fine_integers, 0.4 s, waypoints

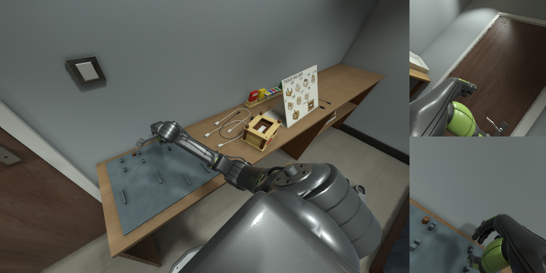R 608 -198 113, 27 -2 -96, 96 -12 27, 27, tips 15 26 124, 24 68 125, 6 68 126, -10 40 66, -21 39 59. L 255 437 388, 90 -44 0, -42 -85 -33, 96, tips 15 12 123, 21 -106 124, 4 -106 125, -13 -107 122, -28 -104 102. Base. Head -40 45. Camera 82 -51 633, 54 -45 -71, -64 -77 0
60784,-19781,11327,21962,19449,2859,2701,1494,2587,12433,2364,6761,12525,642,6814,12566,-973,4013,6588,-2149,3941,5926,25488,43745,38753,19960,-8307,21573,9600,1503,1196,12309,2111,-10564,12424,396,-10617,12530,-1256,-10691,12154,-2815,-10436,10223,0,0,0,-6989,7918

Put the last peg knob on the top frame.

67731,-6798,6613,23599,20745,-198,2685,1505,2582,12431,2427,6730,12557,639,6820,12563,-974,4016,6603,-2133,3941,5929,25583,43840,38695,19953,-8320,21575,9600,1501,1195,12310,2112,-10563,12425,396,-10616,12531,-1257,-10692,12153,-2816,-10436,10223,1,2,-1,-6973,7916
